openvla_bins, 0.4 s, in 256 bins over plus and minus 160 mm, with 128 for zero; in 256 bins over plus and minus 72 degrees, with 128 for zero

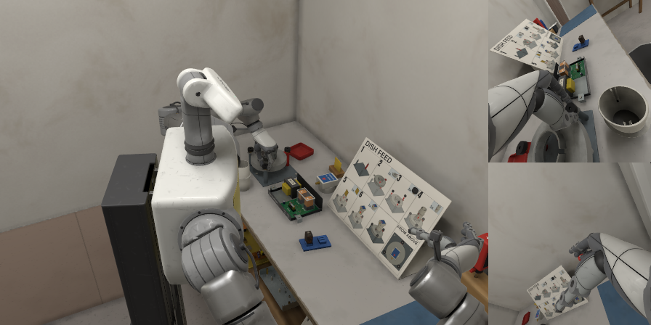R 438 149 1065, -9 -33 94, 99 3 10, 104, tips 9 -10 133, 25 112 135, 7 113 135, -11 113 131. L 85 12 1922, 4 83 55, -71 -36 60, 9, tips 16 -33 134, 16 -69 135, 7 -48 67, -11 -46 60. Base. Camera 1165, -4 -83 -55

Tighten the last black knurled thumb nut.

128 128 128 128 128 128 255 128 128 128 128 128 128 128 128 128 128 128 128 128 128 128 130 158 148 0 127 128 128 128 128 128 128 128 128 128 128 128 128 128 128
